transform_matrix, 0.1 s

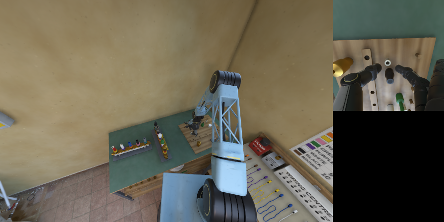R 692 -33 78, 4 1 -100, 93 37 5, 35, tips 0 -30 176, 30 122 159, 0 28 178, -30 125 157. Base. Head 3 47. Camera 20 207 1103, 68 4 -73, 5 -100 0
matrix: -0.371 0.928 0.044 0.692 0.929 0.371 0.014 -0.033 -0.003 0.046 -0.999 0.078; gripper: 0.035; thumb: 0.000 -0.030 0.176; index: 0.030 0.122 0.159; middle: 0.000 0.028 0.178; ring: -0.030 0.125 0.157
base: 0.000 0.000 0.000
head: 0.054 0.820

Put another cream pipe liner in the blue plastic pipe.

matrix: -0.371 0.928 0.044 0.692 0.929 0.371 0.014 -0.033 -0.003 0.046 -0.999 0.067; gripper: 0.033; thumb: 0.000 -0.028 0.176; index: 0.030 0.124 0.157; middle: 0.000 0.026 0.178
